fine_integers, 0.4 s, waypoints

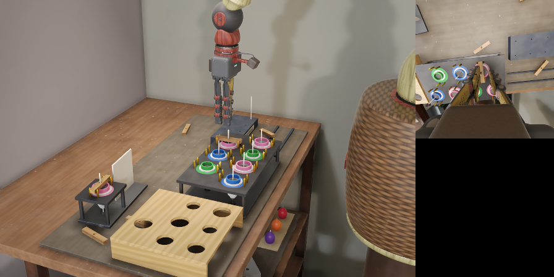R 553 -66 162, 0 0 -100, -7 -100 0, 24. Base. Camera 89 1158 687, 36 -84 -41, -92 -39 0
55301,-6624,16238,-31359,1138,-30,2392,0,0,0

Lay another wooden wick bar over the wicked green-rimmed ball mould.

62452,-12663,14116,-30398,7923,103,2392,-3,-3,-2
